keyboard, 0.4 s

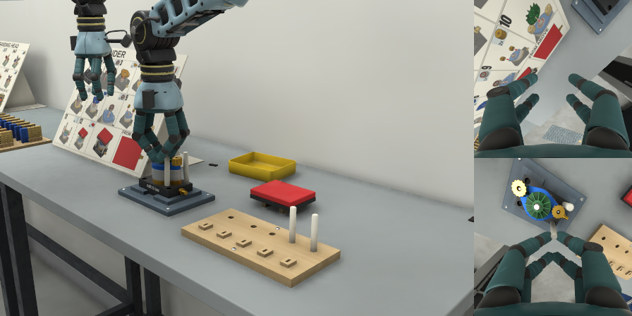R -142 263 898, 0 100 0, 96 0 -27, 3, tips 18 -8 131, 19 12 132, -19 5 130, -19 -6 130. L -316 188 1131, 0 100 0, -13 0 -99, 44, tips 19 30 131, 19 -30 131, -19 -31 131, -19 30 131. Base. Camera 1258, 0 29 96, 100 1 0

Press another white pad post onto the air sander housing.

R> f3 s2 l2 x3 L> x1
